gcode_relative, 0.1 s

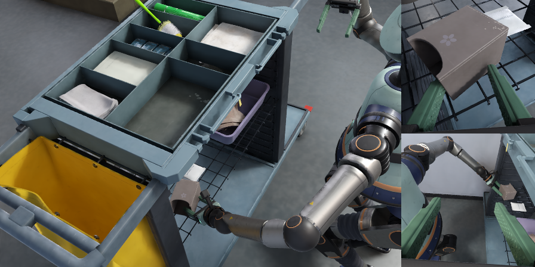R 289 -126 1116, -4 93 -37, 100 2 -5, 80. L 530 436 688, 77 -30 -56, -37 -93 -1, 57. Camera 5 993 1904, 42 -52 -74, -85 -52 -11

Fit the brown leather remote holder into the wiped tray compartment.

T2 G91 G1 X0.3 Y-0.7 Z0.0 A0.0 B0.0 C0.0 S17.1
